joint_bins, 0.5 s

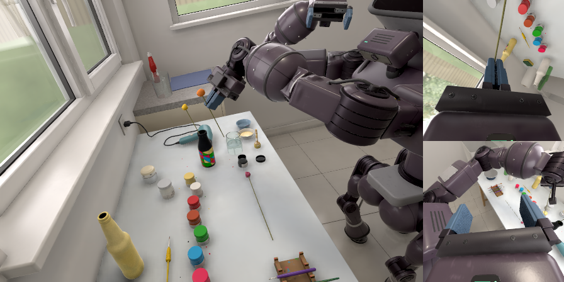R joints 126 55 -2 141 -90 89 42, 467 -69 510, 44 85 -28, 90 -40 18, 94. L joints 144 48 -73 86 62 -89 106, 861 6 357, 71 5 -71, -46 79 -40, 2. Torso joints 55. Camera 895 695 648, -1 -85 -52, -98 12 -17

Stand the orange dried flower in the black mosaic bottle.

129 128 128 128 128 128 128 255 151 89 110 89 108 145 74 1 128
